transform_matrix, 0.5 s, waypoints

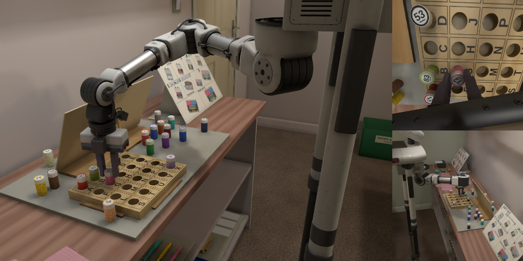R 660 98 72, 0 -1 -100, -99 -14 0, 25. Base. Camera 188 767 525, 29 -87 -39, -95 -31 -1
matrix: 0.142 -0.990 -0.001 0.660 -0.990 -0.142 -0.012 0.098 0.012 0.002 -1.000 0.072; gripper: 0.025
base: 0.000 0.000 0.000

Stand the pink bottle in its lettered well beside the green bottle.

matrix: 0.143 -0.990 0.000 0.660 -0.990 -0.143 -0.021 0.098 0.021 0.003 -1.000 0.067; gripper: 0.036
base: 0.000 0.000 -0.001
